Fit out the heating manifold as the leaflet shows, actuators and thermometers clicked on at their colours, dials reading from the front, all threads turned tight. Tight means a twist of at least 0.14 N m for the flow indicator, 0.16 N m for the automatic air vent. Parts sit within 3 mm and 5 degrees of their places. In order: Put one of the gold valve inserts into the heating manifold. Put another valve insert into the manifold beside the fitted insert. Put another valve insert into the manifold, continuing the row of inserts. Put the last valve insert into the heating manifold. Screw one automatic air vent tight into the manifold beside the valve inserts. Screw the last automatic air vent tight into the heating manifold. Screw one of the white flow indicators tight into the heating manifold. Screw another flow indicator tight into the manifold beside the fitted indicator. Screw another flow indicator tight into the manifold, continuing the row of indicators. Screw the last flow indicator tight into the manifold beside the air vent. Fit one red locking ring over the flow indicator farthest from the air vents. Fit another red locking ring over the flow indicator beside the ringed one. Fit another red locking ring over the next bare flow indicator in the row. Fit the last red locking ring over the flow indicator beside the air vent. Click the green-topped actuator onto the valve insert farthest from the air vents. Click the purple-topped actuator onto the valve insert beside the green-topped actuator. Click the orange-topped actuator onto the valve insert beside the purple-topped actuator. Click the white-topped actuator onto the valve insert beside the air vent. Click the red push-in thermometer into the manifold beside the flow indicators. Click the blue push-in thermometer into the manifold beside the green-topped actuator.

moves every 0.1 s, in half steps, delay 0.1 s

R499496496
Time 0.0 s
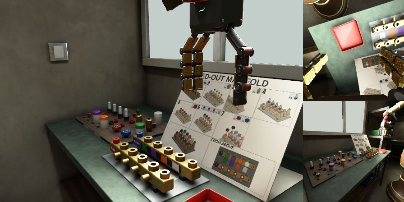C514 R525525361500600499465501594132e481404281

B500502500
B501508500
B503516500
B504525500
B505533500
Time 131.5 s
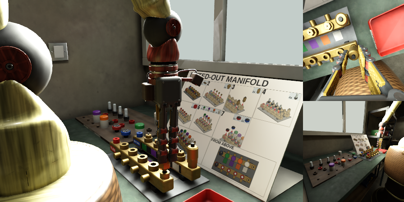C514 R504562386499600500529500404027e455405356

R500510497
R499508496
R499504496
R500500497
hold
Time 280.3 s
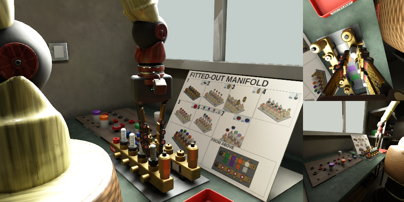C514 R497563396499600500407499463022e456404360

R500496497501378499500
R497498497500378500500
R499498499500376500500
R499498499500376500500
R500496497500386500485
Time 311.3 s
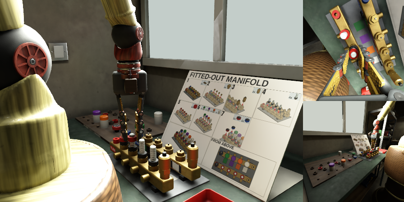C514 R482563419499600499599501516024e454406370

R497520497
R500510497
hold
hold
R499500496500500500512
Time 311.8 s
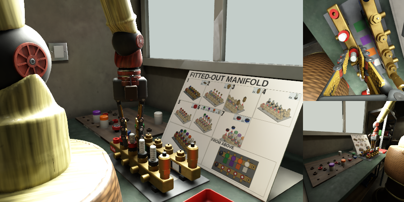C514 R482568419499600499599501516024e456408373

hold
hold
hold
hold
hold
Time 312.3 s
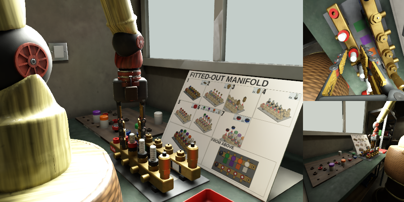C514 R482568419499600499599501516036e456408374

hold
hold
R499484499
R499466499
R497440503
R494422511500498500503
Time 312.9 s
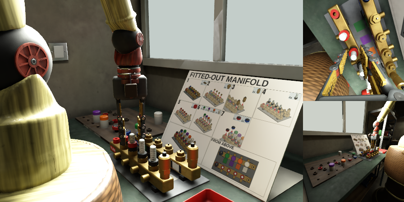C514 R482565419499600499599501516036e454407371

R485426541500486500500
R475444574500474500500
R466468605499462501500
R462484620499456501500
R458500625501452501500
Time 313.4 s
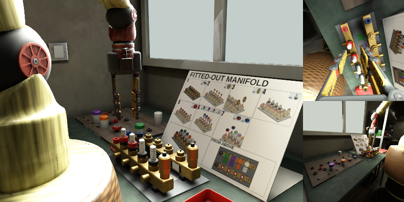C514 R477550433500600499595500533039e450403369

R456506623501452501500
R456510620501452501500
R456512620503452503500
R458514622503454503500
R459514623503454500500
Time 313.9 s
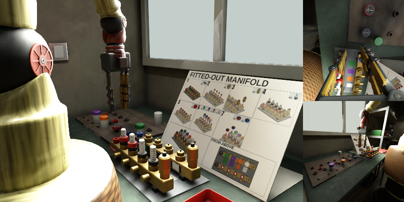C514 R466552466500600498572502569039e450411392

R458516622503452500500
R458516622504452501500
R458514622503452503500
R458514622501452501500
R458514622503452500500
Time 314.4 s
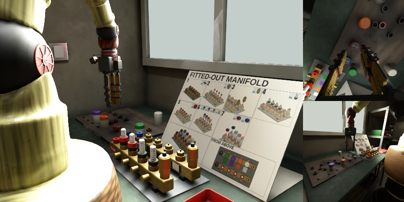C514 R457556496500600498541502591039e447424416

R456516623504452501500
R458516622504454501500
R459520620503454500500
R462526615503456500500
R462534609503456500500
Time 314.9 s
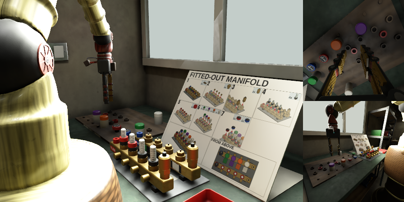C514 R446560528500600498499502600039e442444438

R468542595503462500500
R473548578504468501500
R482552552504480501500
R489548528
R496538510503498500500
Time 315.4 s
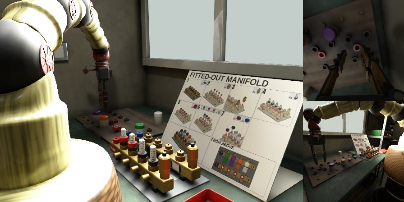C514 R437572555500600498465502594039e438473454

R499524501
R500510497
hold
hold
hold
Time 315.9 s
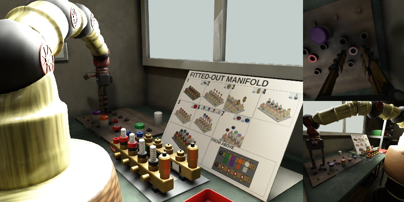C514 R436579557500600499464501593039e438479456

hold
hold
R499496493
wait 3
R500502494
R500510494
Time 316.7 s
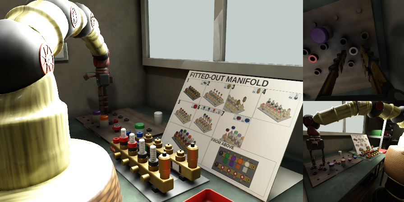C514 R436579557500600499464501593039e438479455

R500518494
R500520494
R500516494
R499508496500500500500
hold
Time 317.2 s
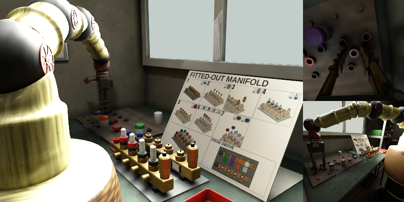C514 R437584557500600499464501593039e438482456

hold
hold
R500496494500500500482
hold
hold
hold
